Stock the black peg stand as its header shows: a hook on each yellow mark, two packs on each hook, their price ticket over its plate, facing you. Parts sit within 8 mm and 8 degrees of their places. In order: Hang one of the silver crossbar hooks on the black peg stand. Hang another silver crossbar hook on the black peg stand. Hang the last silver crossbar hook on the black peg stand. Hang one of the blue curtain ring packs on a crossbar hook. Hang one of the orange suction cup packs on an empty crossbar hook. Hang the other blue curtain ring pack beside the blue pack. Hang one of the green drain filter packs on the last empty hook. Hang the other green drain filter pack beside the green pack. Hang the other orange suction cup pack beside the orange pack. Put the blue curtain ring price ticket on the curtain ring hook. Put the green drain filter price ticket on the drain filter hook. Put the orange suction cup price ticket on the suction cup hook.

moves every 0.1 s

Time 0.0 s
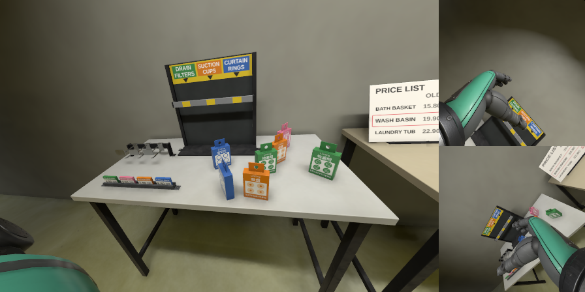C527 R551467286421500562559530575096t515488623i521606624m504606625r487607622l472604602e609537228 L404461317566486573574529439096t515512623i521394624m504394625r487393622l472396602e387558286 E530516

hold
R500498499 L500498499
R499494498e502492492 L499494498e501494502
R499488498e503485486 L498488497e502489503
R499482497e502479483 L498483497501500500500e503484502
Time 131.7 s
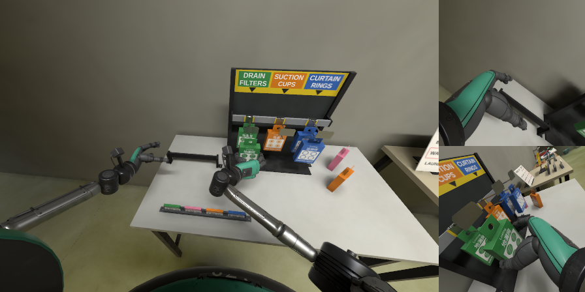C544 R530613356511539592599499489079t515501624i524595625m506596625r490543556l478542551e562600258 L435616364577538552556500417096t515512623i524395625m506393625r490460566l479461559e381569246 E506543

R495499503
R499499501
hold
hold
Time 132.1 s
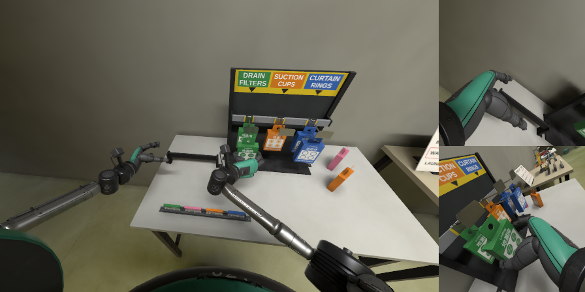C544 R529612357510539592599500489079t515501624i524595625m506596625r490543556l478542551e560600259 L435616364577538552556500417096t515512623i524395625m506393625r490460566l479461559e380569246 E506543

R500500500
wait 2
R500500500500501500500
R502499505501501500500
R503499511501502500500
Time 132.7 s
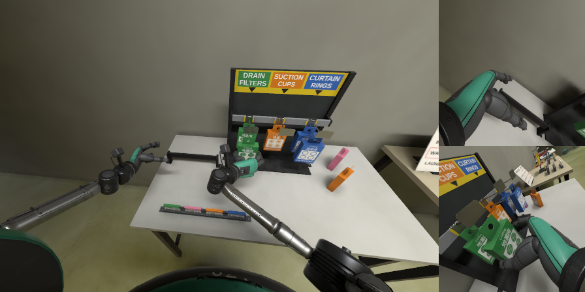C544 R529612358511538592599500488079t515501624i524595625m506596625r490543556l478542551e560600260 L435616364577538552556500417096t515512623i524395625m506393625r490460566l479461559e380569246 E506543

R504499514501502500500
R503500514501501500500
R503502513
R502503512
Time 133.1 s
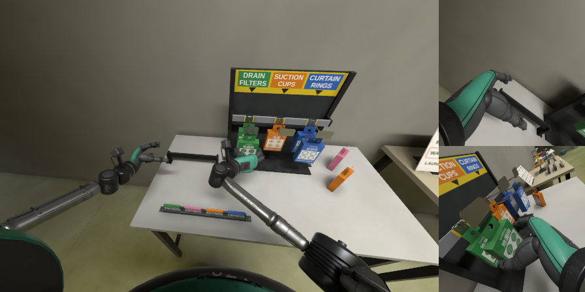C544 R531613364513537592599500486079t515501624i524595625m506596625r490543556l478542551e558598263 L435616364577538552556500417096t515512623i524395625m506393625r490460566l479461559e380569246 E506543

R502504513
R502505514e497494510
R501505512
R501504507
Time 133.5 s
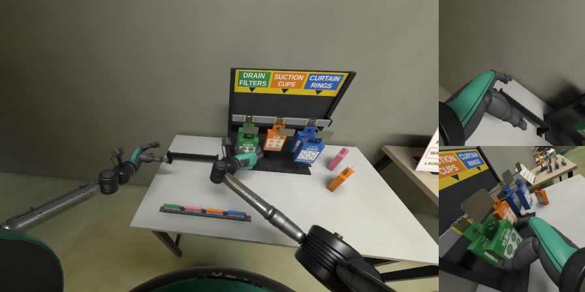C544 R531615369513537592599500486079t515501624i524595625m506596625r490543556l478542551e556596266 L435616364577538552556500417096t515512623i524395625m506393625r490460566l479461559e380569246 E506543

hold
R501501500
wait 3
Rt500505500i499496500m500498500
Rt499500500i499500500m499500500
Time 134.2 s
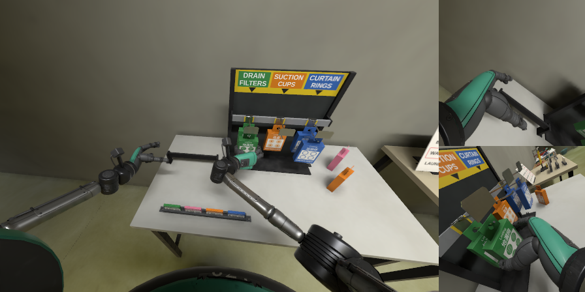C544 R531615369513537592599500487080t516501624i524595625m506596625r490543556l478542551e556596266 L435616364577538552556500417096t515512623i524395625m506393625r490460566l479461559e380569246 E506543

Rt500499500i500501500m500501500
Rt500499500i500502500m500502500
Rt500499500i500502500m500503500
Rt500498500i500503500m500503500
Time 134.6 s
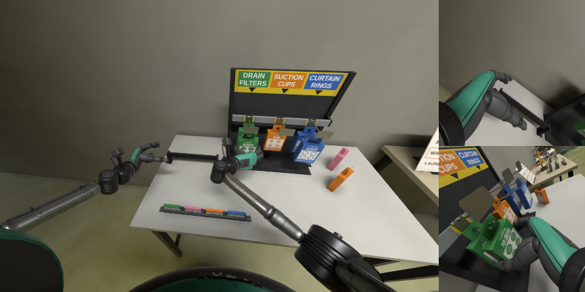C544 R531615369513537592599500487084t516499624i524598625m506598625r490543556l478542551e556596266 L435616364577538552556500417096t515512623i524395625m506393625r490460566l479461559e380569246 E506543

Rt500491500i500507500m500508500r500498503l500499503
Rt500489499i500507500m500508500r500497504
Ri500505499m500506500r500498507l501498506
hold
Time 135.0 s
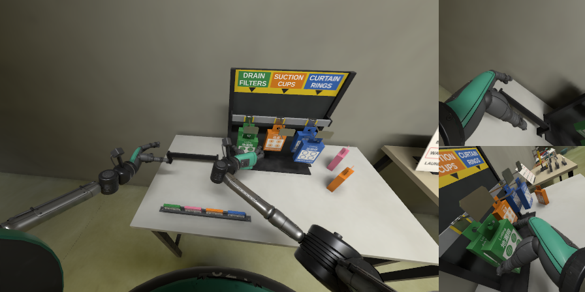C544 R531615369513537592599500487096t516488623i524603625m506606625r490540562l478540555e556596266 L435616364577538552556500417096t515512623i524395625m506393625r490460566l479461559e380569246 E506543

Rr500500504l500500503
Rr500500502l500500502
Rr500500502l500500502
Rr500500502
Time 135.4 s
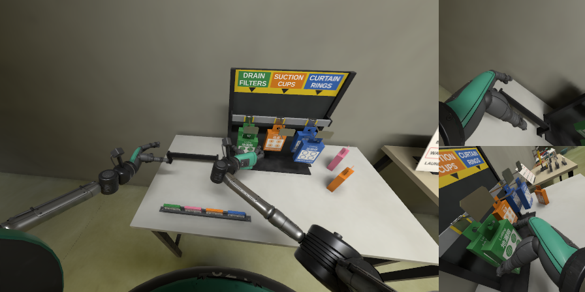C544 R531615369513537592599500487096t516487623i524602626m506606625r490540565l478539558e556596266 L435616364577538552556500417096t515512623i524395625m506393625r490460566l479461559e380569246 E506543

hold
Rl501500501
hold
hold
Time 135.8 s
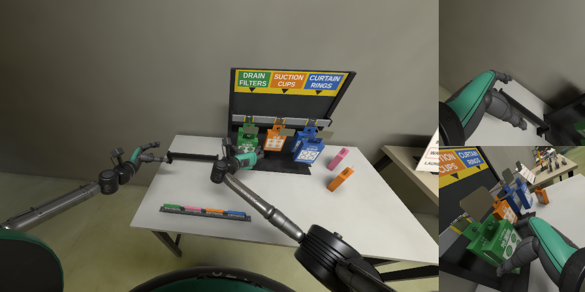C544 R531615369513537592599500487096t516487623i524602626m506606625r490540566l479539559e556596266 L435616364577538552556500417096t515512623i524395625m506393625r490460566l479461559e380569246 E506543

R500499496
R499497488
R504497477502499500500
R512498466506496499500
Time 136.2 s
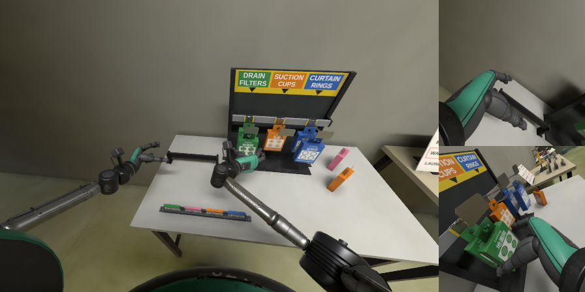C544 R532614363512536593599500488096t516487623i524602626m506606625r490540566l479539559e558598263 L435616364577538552556500417096t515512623i524395625m506393625r490460566l479461559e381569246 E506543

R525500460509492499500e549511465
R537502459511489498500e563504460
R545504462512488497500e567494459
R549505466512489497500e564485460
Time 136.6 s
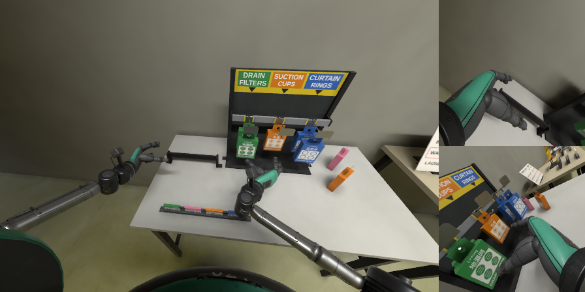C544 R546614348498521598600497502096t516487623i524602626m506606625r490540566l479539559e581600248 L435616364577538552556500417096t515512623i524395625m506393625r490460566l479461559e380569246 E506543

R551505470510490497500e559478464
R552506473508491497500e554472468
R553506476507492497500e548468472
R555506478506493498500e542464476
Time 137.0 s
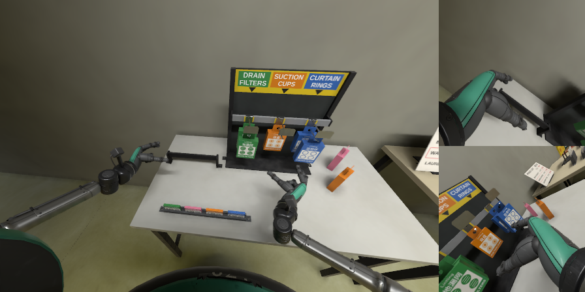C544 R567616337487510599599492514096t516487623i524602626m506606625r490540566l479539559e603589234 L435616364577538552556500417096t515512623i524395625m506393625r490460566l479461559e380569246 E506543

R556506480505494498500
R556506482503494497500
R557508484502494497500
R557508486502494498500
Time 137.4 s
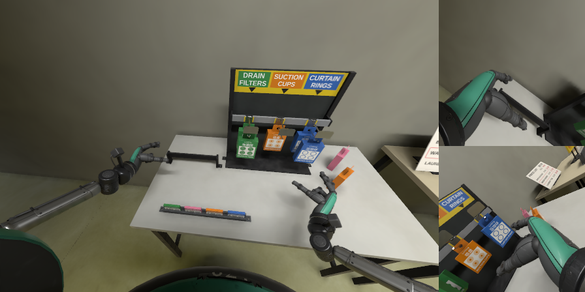C544 R589619330478506597597488523096t516487623i524602626m506606625r490540566l479539559e616574227 L435616364577538552556500417096t515512623i524395625m506393625r490460566l479461559e380569246 E506543

R557508487501495498500
R557509489500495498500
R557510491498495498500
R558511493497495499500
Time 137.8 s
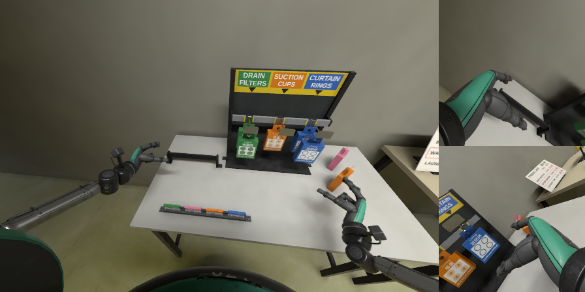C544 R612623325470508595594485531096t516487623i524602626m506606625r490540566l479539559e622563224 L435616364577538552556500417096t515512623i524395625m506393625r490460566l479461559e380569246 E506543

R558512495496495499500
R557513497495495499500
R556515501493494499500
R555518505491493499500
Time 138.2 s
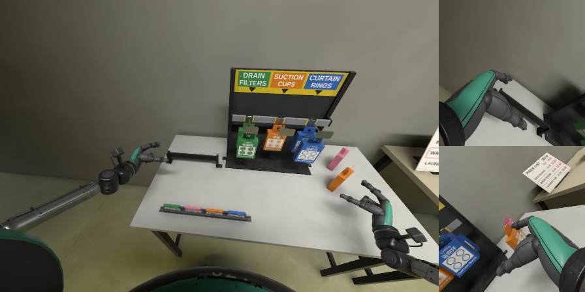C544 R634629325462515591591487540096t516487623i524602626m506606625r490540566l479539559e623559224 L435616364577538552556500417096t515512623i524395625m506393625r490460566l479461559e380569246 E506543

R551521510488493499500
R545523515485493500500e496511519
R534522517484494501500
R521519516486495501500
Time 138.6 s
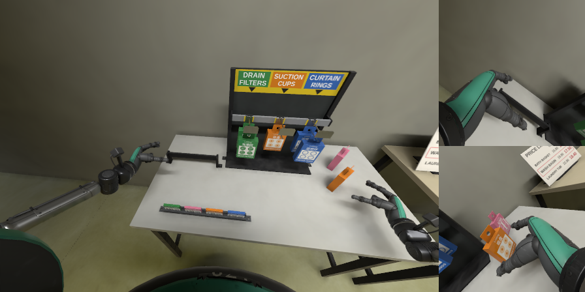C544 R650638330453532582586496551096t516487623i524602626m506606625r490540566l479539559e622564231 L435616364576538552556500417096t515512623i524395625m506393625r490460566l479461559e380569246 E506543

R511514512490496500500
R505507508494498500500
R502503503
R500501501499500500500
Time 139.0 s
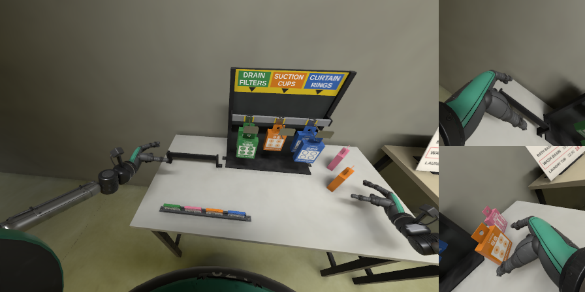C544 R652641333450537578585500553096t516487623i524602626m506606625r490540566l479539559e620566235 L435616364577538552556500417096t515512623i524395625m506393625r490460566l479461559e380569246 E506543

hold
hold
hold
hold
R498500507
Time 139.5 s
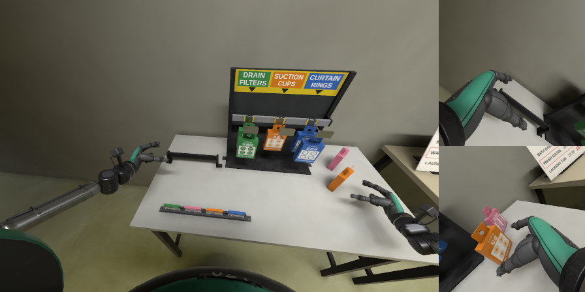C544 R652642333450538578584500554096t516487623i524602626m506606625r490540566l479539559e620566235 L435616364577538552556500417096t515512623i524395625m506393625r490460566l479461559e380569246 E506543

R496501515500499499500
R491504522
R488508524
R485510524
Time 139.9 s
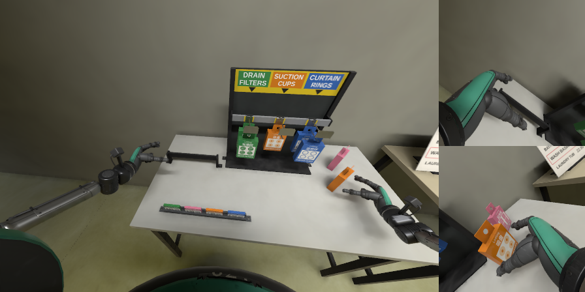C544 R648644342450538578584500555096t516487623i524602626m506606625r490540566l479539559e617570240 L435616364577538552556500417096t515512623i524395625m506393625r490460566l479461559e380569246 E506543

R487509522501500499500
R490507515
R494504509500500500500
hold
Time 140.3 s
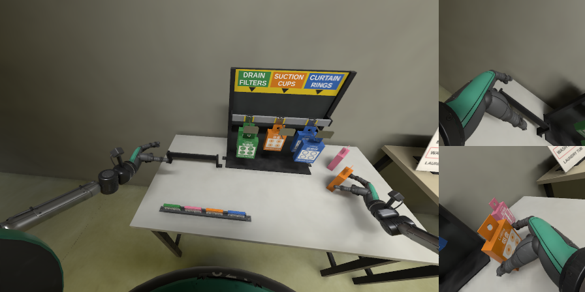C544 R644646347450538578584499555096t516487623i524602626m506606625r490540566l479539559e613574246 L435616364577538552556500417096t515512623i524395625m506393625r490460566l479461559e380569246 E506543

R500500501
hold
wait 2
R499500500500498500500
R499500501500497500500
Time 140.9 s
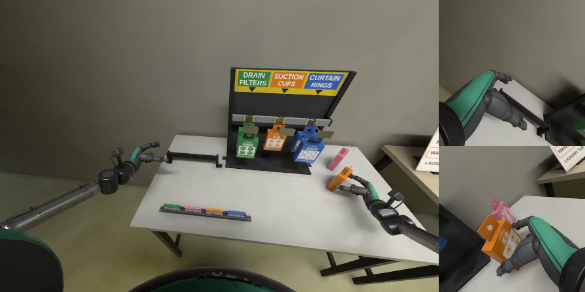C544 R644646347448538577583499556096t516487623i524602626m506606625r490540566l479539559e613574246 L435616364577538552556500417096t515512623i524395625m506393625r490460566l479461559e380569246 E506543

R499500501500497500500
R499500501500498500500
hold
hold
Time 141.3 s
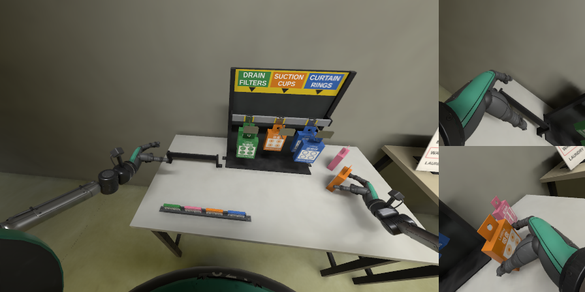C544 R644647348447538576581499558096t516487623i524602626m506606625r490540566l479539559e612575248 L435616364577538552556500417096t515512623i524395625m506393625r490460566l479461559e380569246 E506543

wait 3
Rt499505502i500497500m500495500
Ri500497500
Ri500499499m500495500
Rt500506501m500495500
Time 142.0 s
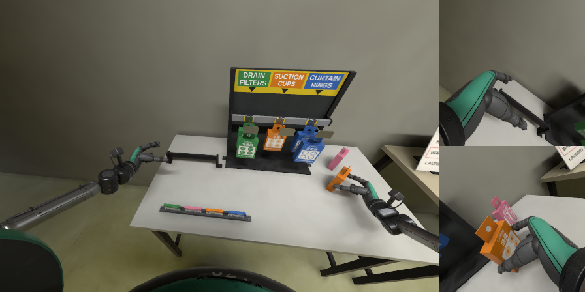C544 R644647348447538576582499558092t515492624i523596627m506602625r490540566l479539559e612575248 L435616364577538552556500417096t515512623i524395625m506393625r490460566l479461559e380569246 E506543

Rt500504500i500504498m500495500
Rt500501500i500507498m500495500
Rt500498500i500508498m500495500
Rm500495500
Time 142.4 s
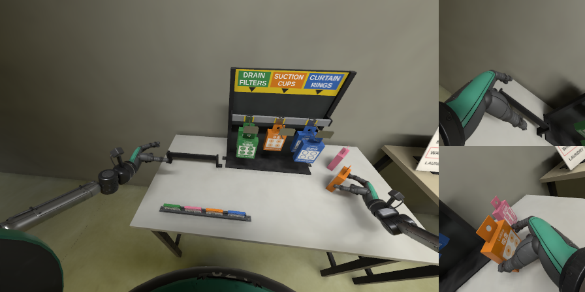C544 R644647348447538576582499558089t515493624i523599626m506596625r490540566l479539559e612575248 L435616364577538552556500417096t515512623i524395625m506393625r490460566l479461559e380569246 E506543

Rm500495500
Rm500495500
Rt500501500i500499500m500499500
Rt500507502i500497501m500499500r500500499l500500499
Rt500511503i500495502m500497500r500500497l500500497
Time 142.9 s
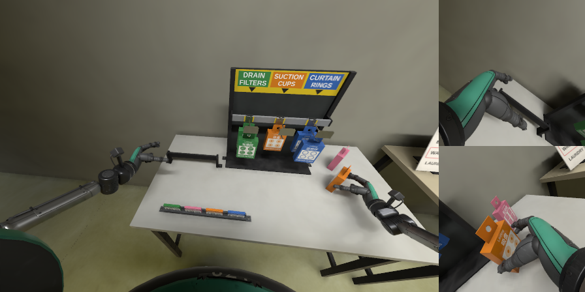C544 R644647348447538576582499558090t515492624i523603625m506592625r490540566l479539559e612575248 L435616364577538552556500417096t515512623i524395625m506393625r490460566l479461559e380569246 E506543

hold
Rt500507502m500494500r500500497
Rt500505501m500493500r500500497l501501498
Rl501501498
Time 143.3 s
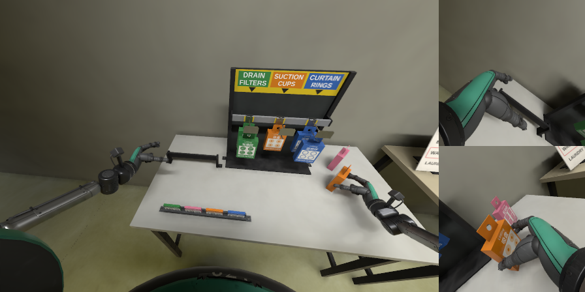C544 R644647348447538576582499558084t515497626i523599626m506594626r490540562l479540556e612575248 L435616364577538552556500417096t515512623i524395625m506393625r490460566l479461559e380569246 E506543

Rr500500497l501501498
Rr500500497l500500498
Ri498502499l500500498
Ri498498500
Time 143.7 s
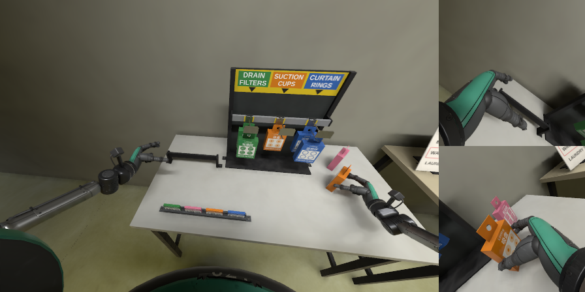C544 R644647348447538576582499558085t515496625i522599626m506593626r490540559l479540553e612575248 L435616364577538552556500417096t515512623i524395625m506393625r490460566l479461559e380569246 E506543

Rt499504501i500495501
Ri502495501
Ri502495501
Ri501495501r500501500
Rt500506501i502495501
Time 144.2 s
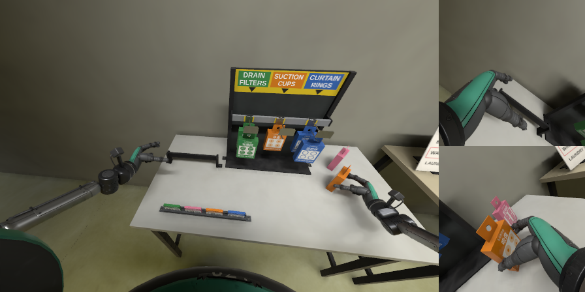C544 R644647348447538576582499558083t515495625i524594627m506593626r490540559l479540553e612575248 L435616364577538552556500417096t515512623i524395625m506393625r490460566l479461559e380569246 E506543

hold
hold
hold
hold
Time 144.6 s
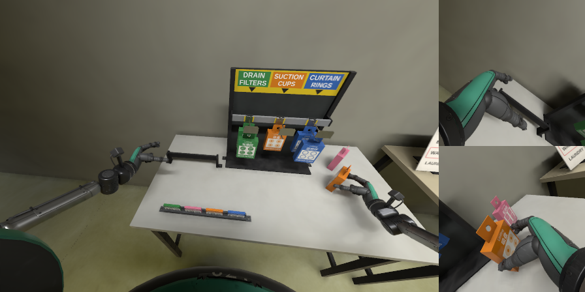C544 R644647348447538576582499558081t515496625i526592628m506591626r490541559l479540553e612575248 L435616364577538552556500417096t515512623i524395625m506393625r490460566l479461559e380569246 E506543

R500492499501499500500
R498483499
R489475497501502500500m500499500
R477472495500504500500t501505501m500501500
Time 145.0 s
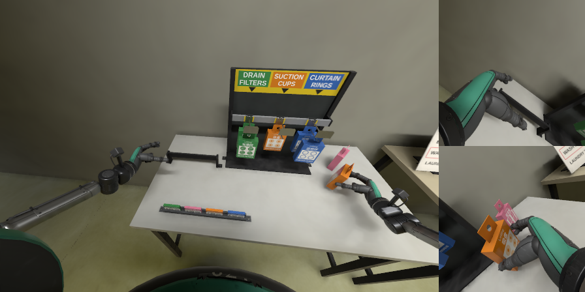C544 R642641347447537576582498557079t514496625i526593628m506588625r490541559l479540553e617570242 L435616363577538552556500417096t515512623i524395625m506393625r490460566l479461559e380569246 E506543

R467472493500506500500
R460475494500507500500
R454479494500508500500m500501500e504496469
R452481494500510500500
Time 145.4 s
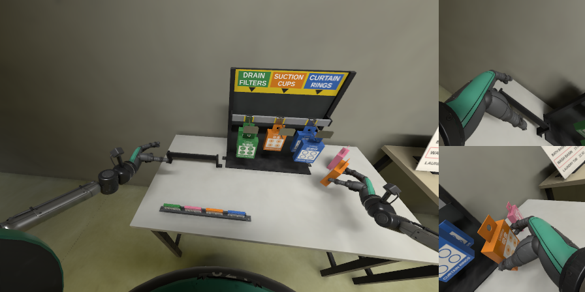C544 R628631345455537581587499549079t515497625i526593628m506589625r490541559l479540553e622564228 L435616364577538552556500417096t515512623i524395625m506393625r490460566l479461559e380569247 E506543

R451484493501511501500
R449486494500513500500
R445488494500514500500
R441487496499515500500
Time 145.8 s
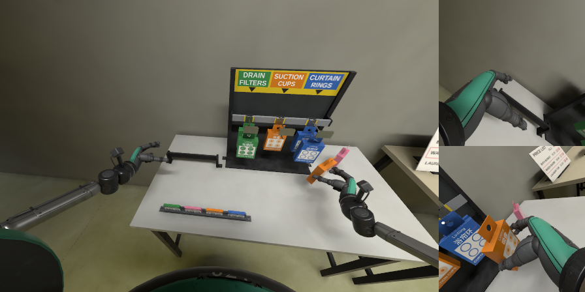C544 R609625342471537588595499532080t515497625i526593628m506589625r490541559l479540553e621565225 L435616364577538552556500417096t515512623i524395625m506393625r490460566l479461559e380569246 E506543

R439488499500515501500
R439487503500515500500
R440486506501515500500
R442484511501515500500
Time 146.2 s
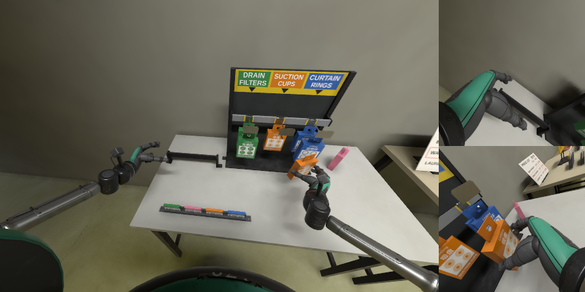C544 R585620343490538592599499511080t515497625i526593628m506589625r490541559l479540553e611582230 L435616364577538552556500417096t515512623i524395625m506393625r490460566l479461559e380569247 E506543

R444483516501515500500e448544534
R451483519500513500500e450533537
R462485519500510500500e457521534
R475489515500507500500e469512525
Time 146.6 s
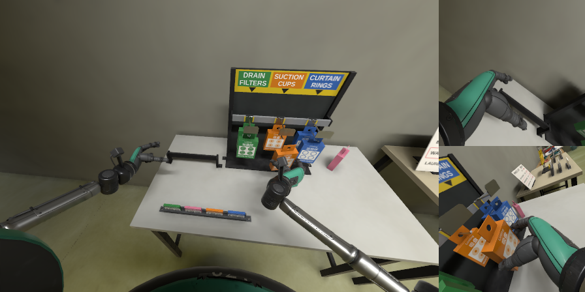C544 R566614349507538592600500493080t515497625i526593628m506589625r490541559l479540553e592596243 L435616364577538552556500417096t515512623i524395625m506393625r490460566l479461559e380569246 E506543

R486492510500504500500
R495496505
hold
R500500500501500500500
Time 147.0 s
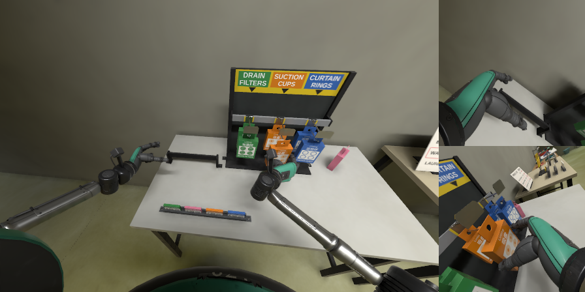C544 R562612352510538592599500489080t515497625i526593628m506589625r490541559l479540553e586597247 L435616364577538552556500417096t515512623i524395625m506393625r490460566l479461559e380569246 E506543

hold
R500500500
hold
hold
hold
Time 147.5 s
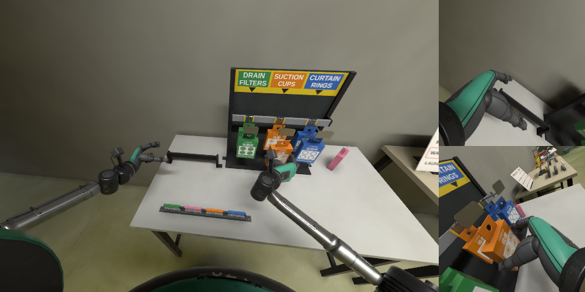C544 R563612352510537592599500489080t515497625i526593628m506589625r490541559l479540553e586597247 L435616364577538552556500417096t515512623i524395625m506393625r490460566l479461559e380569246 E506543

R500499501499502500500
R501499503498504501500
R501499504498505501500
R501499505498505501500
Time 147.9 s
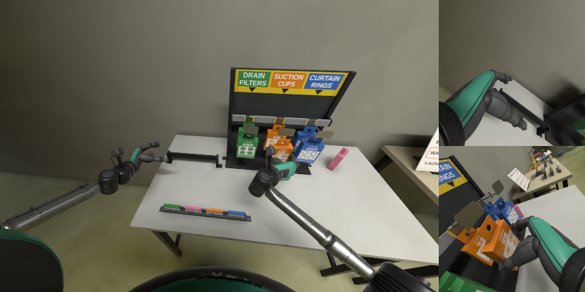C544 R563612353515540591599501484080t515497625i526593628m506589625r490541559l479540553e584598249 L435616364577538552556500417096t515512623i524395625m506393625r490460566l479461559e380569246 E506543

R501499505498505500500
R501499505498505500500e486504506
R501499504498506501500e484505504
R501499504498506501500e483504504
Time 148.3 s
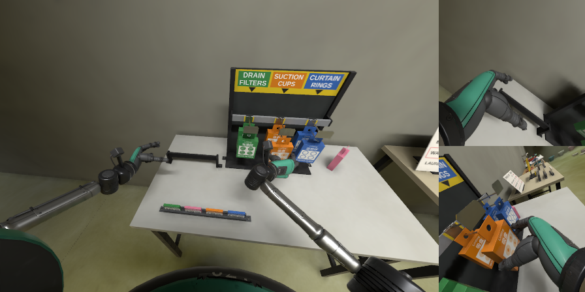C544 R564612355521543588597501476080t515497625i526593628m506589625r490541559l479540553e579599251 L435616364577538552556500417096t515512623i524395625m506393625r490460566l479461559e380569246 E506543

R501499507498504501500
R501500509499503500500
R502502510
R502503511500501500500
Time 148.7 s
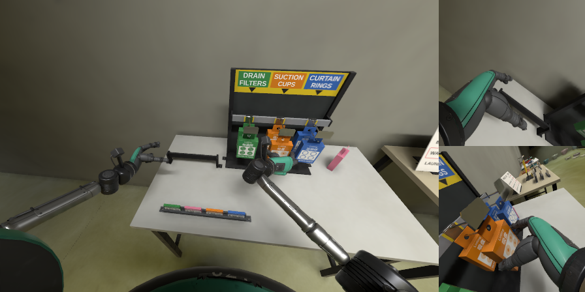C544 R564613359524544586596501472080t515497625i526593628m506589625r490541559l479540553e575599254 L435616364577538552556500417096t515512623i524395625m506393625r490460566l479461559e380569246 E506543

R502504513
R502504514
R502504510
R500504506
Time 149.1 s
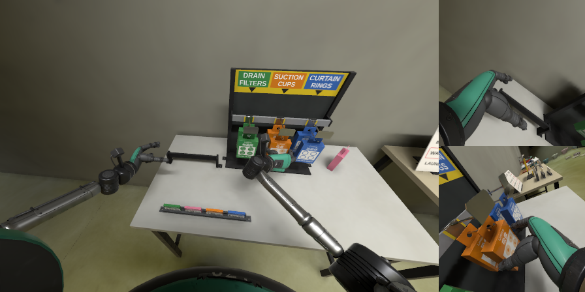C544 R565615363524544586596501472080t515497625i526593628m506589625r490541559l479540553e573599258 L435616364577538552556500417096t515512623i524395625m506393625r490460566l479461559e380569246 E506543

R500503502
hold
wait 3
Rt500502500i500498500
Rt499500500i500499500
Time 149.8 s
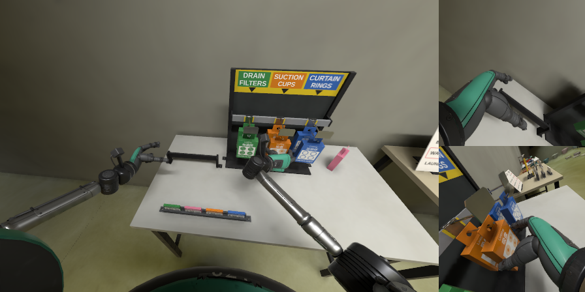C544 R565615364524544586596501472080t515497625i526593627m506589625r490541559l479540553e572599258 L435616364577538552556500417096t515512623i524395625m506393625r490460566l479461559e380569246 E506543

Rt500499500i500501500m500501500
Rt500498500i500502500m500502500
Rt501498500i500502500m500503500
Rt500498500i500502500m500504500
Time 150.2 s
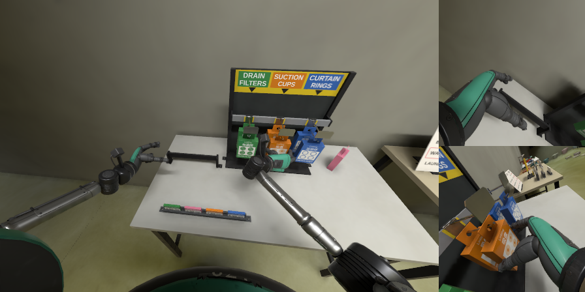C544 R565615364524544586596501472084t515494625i526596627m506591625r490541559l479540553e572599258 L435616364577538552556500417096t515512623i524395625m506393625r490460566l479461559e380569246 E506543

Rt500496499i499505499m500511500r500500502l500500502
Rt500495499i498507498m500514500r500500504l500498503
Ri498507498l501498503
Ri499505498r500500504l501498503
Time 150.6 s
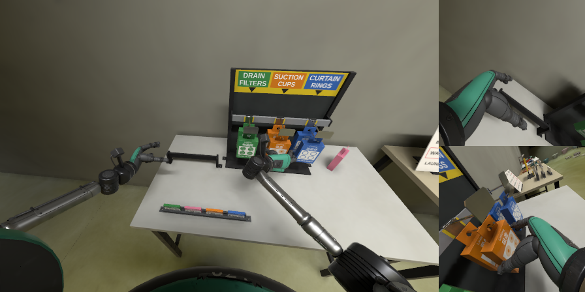C544 R565615364524544586596501472096t515490624i525602626m506604626r490541562l479539556e572599258 L435616364577538552556500417096t515512623i524395625m506393625r490460566l479461559e380569246 E506543

Rt500498500i499504499l500500502
Rl500500502
Rr500500502
Rl500500502
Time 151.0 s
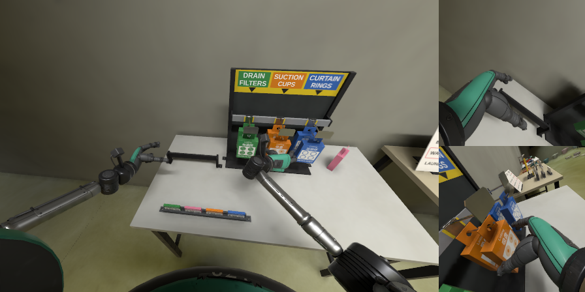C544 R565615364524544586596501472096t515488623i524605624m506606625r490541565l479538558e572599258 L435616364577538552556500417096t515512623i524395625m506393625r490460566l479461559e380569246 E506543

hold
Rl500501501
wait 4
R500499497
R499499491
